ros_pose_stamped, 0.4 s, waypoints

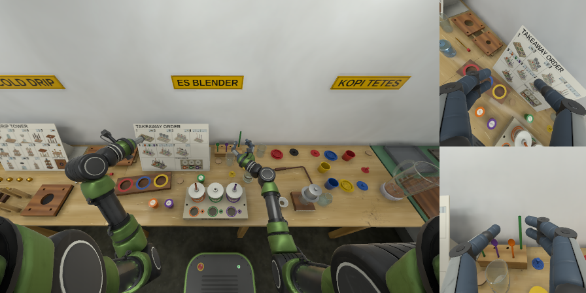R 669 -119 215, 99 10 -7, 10 -100 1, 42, tips 0 -30 146, 12 29 147, -12 29 147. L 522 365 366, 64 25 -73, 59 -77 25, 71, tips 0 45 145, 12 -44 146, -12 -44 146. Base. Head 0 52. Camera 108 1 896, 62 0 -78, 0 -100 0
right_pose: {position: {x: 0.6690, y: -0.1189, z: 0.2149}, orientation: {x: -0.730, y: -0.038, z: -0.681, w: 0.032}}
right_gripper: {position: 0.0416}
right_thumb: {thumb_x: 0.0000, thumb_y: -0.0298, thumb_z: 0.1458}
right_index: {index_x: 0.0115, index_y: 0.0286, index_z: 0.1466}
right_middle: {middle_x: -0.0115, middle_y: 0.0292, middle_z: 0.1466}
left_pose: {position: {x: 0.5222, y: 0.3646, z: 0.3658}, orientation: {x: -0.865, y: -0.340, z: -0.368, w: 0.001}}
left_gripper: {position: 0.0714}
left_thumb: {thumb_x: 0.0000, thumb_y: 0.0447, thumb_z: 0.1453}
left_index: {index_x: 0.0115, index_y: -0.0437, index_z: 0.1465}
left_middle: {middle_x: -0.0115, middle_y: -0.0440, middle_z: 0.1462}
base: {forward: 0.0000, left: 0.0000, turn_left: 0.000}
head: {pan: -0.001, tilt: 0.901}

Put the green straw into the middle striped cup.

right_pose: {position: {x: 0.7291, y: -0.1321, z: 0.1678}, orientation: {x: -0.730, y: -0.035, z: -0.682, w: 0.026}}
right_gripper: {position: 0.0417}
right_thumb: {thumb_x: 0.0000, thumb_y: -0.0299, thumb_z: 0.1457}
right_index: {index_x: 0.0115, index_y: 0.0287, index_z: 0.1465}
right_middle: {middle_x: -0.0115, middle_y: 0.0296, middle_z: 0.1466}
left_pose: {position: {x: 0.5219, y: 0.3646, z: 0.3659}, orientation: {x: -0.865, y: -0.340, z: -0.368, w: 0.001}}
left_gripper: {position: 0.0725}
left_thumb: {thumb_x: 0.0000, thumb_y: 0.0455, thumb_z: 0.1451}
left_index: {index_x: 0.0115, index_y: -0.0439, index_z: 0.1464}
left_middle: {middle_x: -0.0115, middle_y: -0.0444, middle_z: 0.1460}
base: {forward: -0.0001, left: 0.0005, turn_left: 0.000}
